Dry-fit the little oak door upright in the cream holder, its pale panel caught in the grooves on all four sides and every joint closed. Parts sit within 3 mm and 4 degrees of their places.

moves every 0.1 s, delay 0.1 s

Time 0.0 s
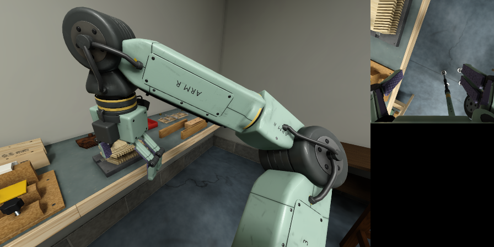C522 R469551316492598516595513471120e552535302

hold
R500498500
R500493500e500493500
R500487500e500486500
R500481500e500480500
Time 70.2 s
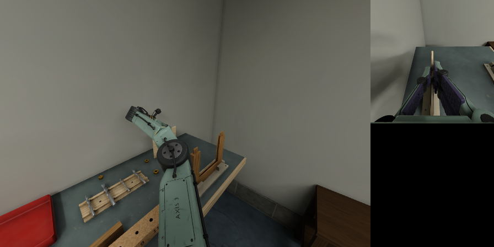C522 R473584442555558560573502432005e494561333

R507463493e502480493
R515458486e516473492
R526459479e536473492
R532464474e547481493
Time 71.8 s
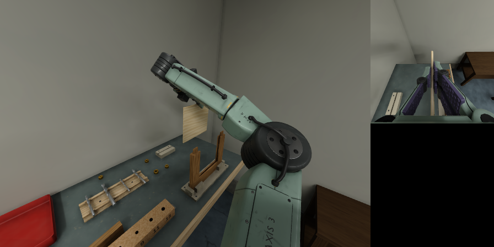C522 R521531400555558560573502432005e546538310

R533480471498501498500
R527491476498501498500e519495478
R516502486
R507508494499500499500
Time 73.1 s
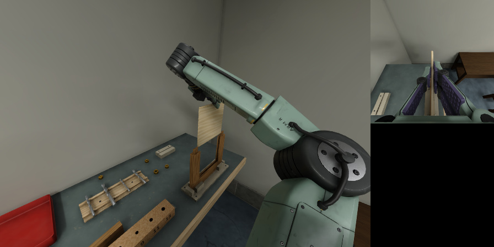C522 R534530388557558558572499431005e558537299

R500513500
R500511500
R500508500
R499504500
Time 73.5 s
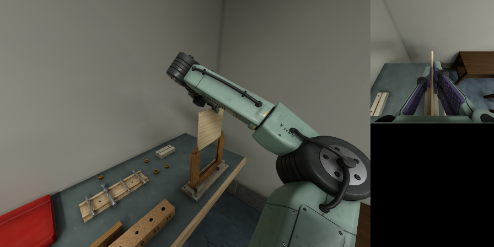C522 R534535388557558558572499431005e560540299

hold
hold
R500500500
R500502500
R500510500
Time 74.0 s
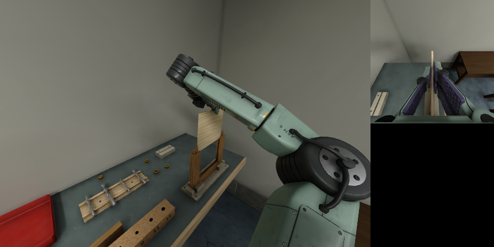C522 R534536388557559558572499431005e560540299

R500520500499499499500
R500529500
R500533500
R500535500e511514499
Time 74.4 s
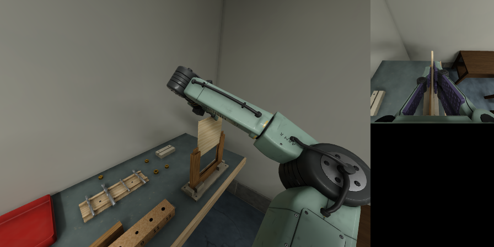C522 R534545388557558558573498431005e563544300

R500534499
R500534499
R500534500
R500532500
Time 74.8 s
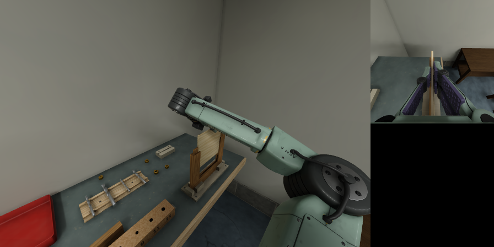C522 R534560388557558558573498431005e567551300

R500528500
R500522500
R500519500
R500514499
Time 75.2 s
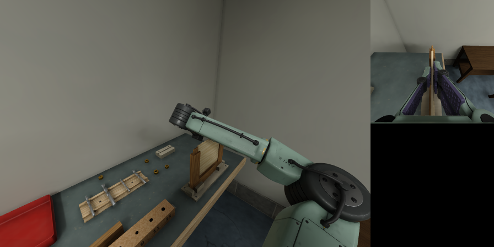C522 R534570388557558558573498431005e570557300

R500511499
R500506500
hold
R500501500
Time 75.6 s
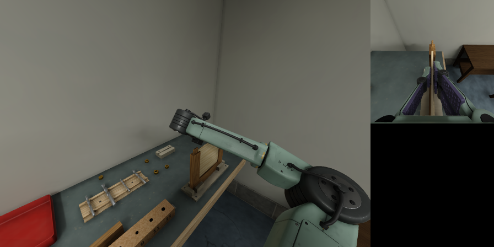C522 R534574388557558558573498431005e570559301

hold
R500501500500500500520
hold
R500500500
hold
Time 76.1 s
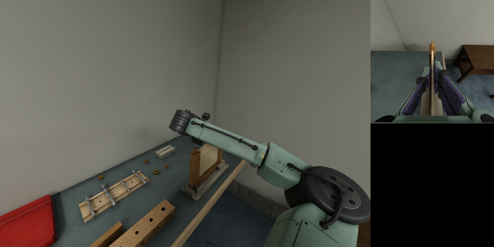C522 R534574388557558558573498431010e570559301

R500499500
hold
hold
hold
R500488500
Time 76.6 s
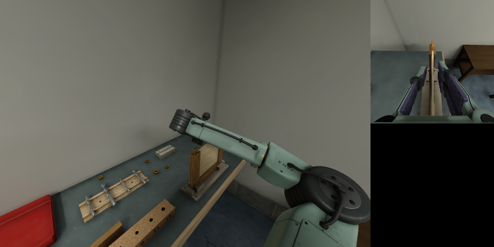C522 R534574388557558558573498431026e570559301

R500477500500500500514e495485497
R499470497e495483496
R498473493
R496481488
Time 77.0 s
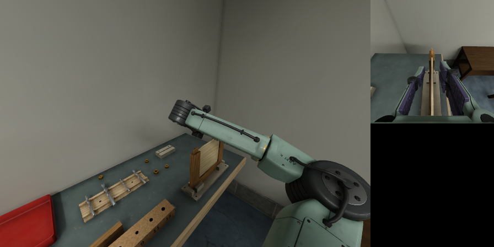C522 R534565387557558558573498431038e569554300

R495489484
R494492482
R494492481
R493492481
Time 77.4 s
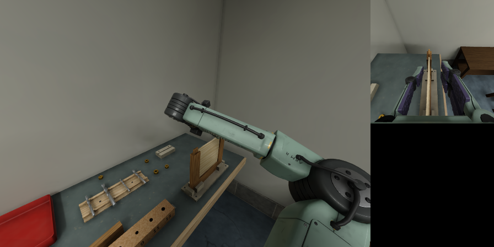C522 R531560380557558559573498431040e569552298

R493491481500501501500e498485490
R493492483e497479486
R493494485e497483489
R496497492499500500500
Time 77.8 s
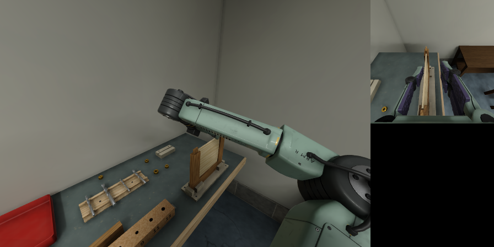C522 R528556373557558558572499431040e569546294

hold
hold
hold
hold
B494503504
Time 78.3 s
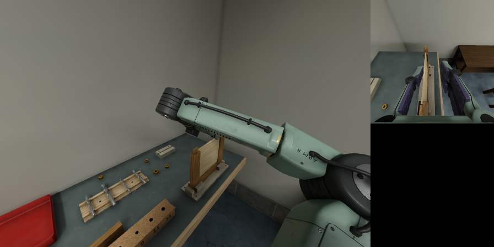C522 R528556372557559558572498431040e568545293

B485510512
R499499498 B473518521
B463525529
B455529535
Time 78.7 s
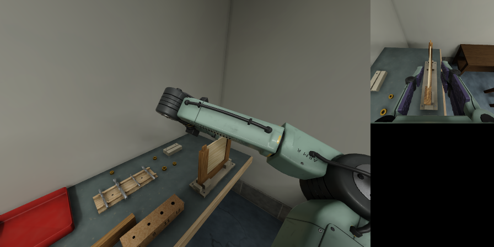C522 R528556371557559558572498431040e571545294

B449533541
B445535543
B444536544
B444535543
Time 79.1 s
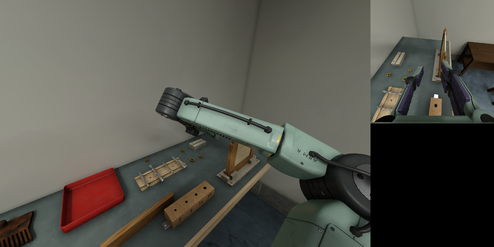C522 R528556371557559558572498431040e572545294

B449533540
B455529535
B464524529
B474517521
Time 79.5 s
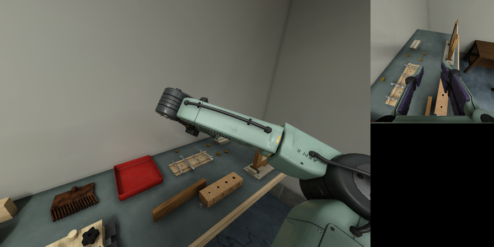C522 R528556371557558558572498431040e571545294

B484510513
hold
hold
hold
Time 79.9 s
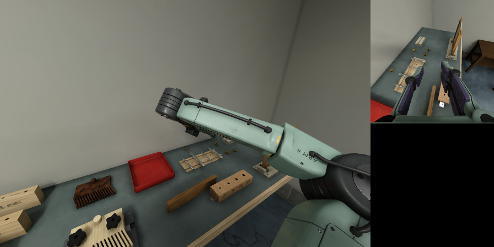C521 R528556371557558558572498431040e568545293

hold
hold
hold
hold
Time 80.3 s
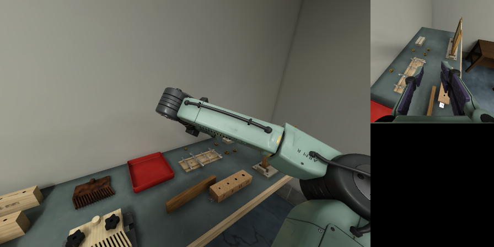C522 R528556371557559558572498431040e569545293

R494515495500503501500
R487532490500505501500
R482545487499507501500e493502511
R481548485499508502500e489495510
R479550483499508502500e486494512
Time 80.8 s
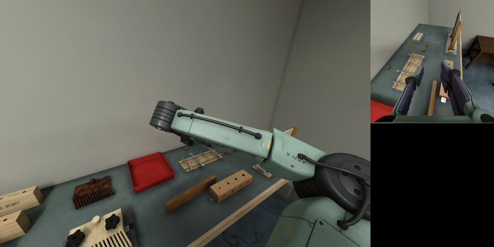C522 R524567368559559554568499427040e567546296

R480550483499508502500e485498516
R480550484498507502500e485502519
R480548484498505502500e485506521
R480546484499503502500e485509521
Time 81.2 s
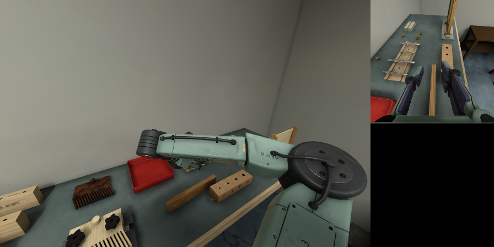C522 R515588361564561547559500419040e561545302

R483540486499502502500e487511519
R487530490e488509515
R492518494e493505509
R496509497
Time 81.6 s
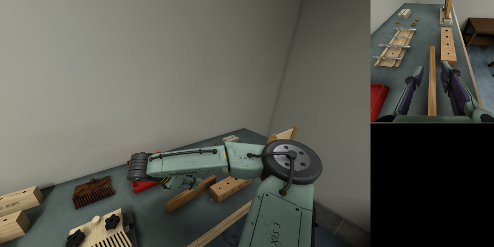C522 R508605356565562544556500417040e555549310

hold
hold
hold
hold
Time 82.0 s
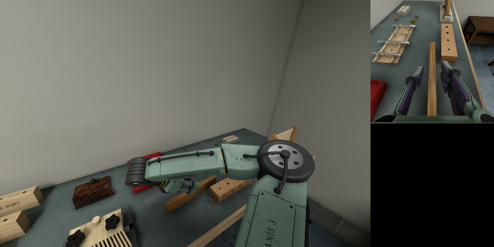C522 R507607355564563544556500417040e555549311

R502509501
R505518503
R506522504
R506521504500501500500
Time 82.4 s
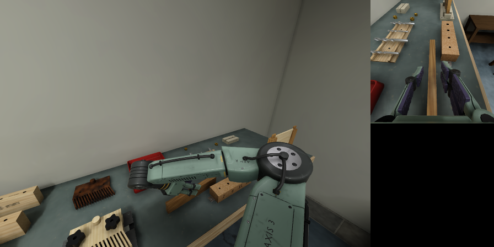C522 R509612356564563544556500417040e555551312

R505518503
R503513502
R501506501
hold
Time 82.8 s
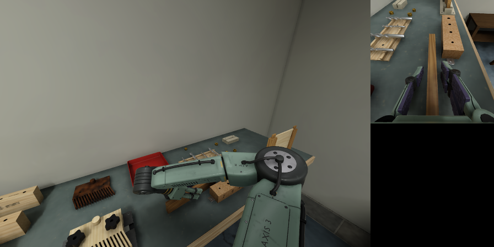C522 R510618357565563543555500417040e556555313

hold
R500500500500500500460
hold
hold
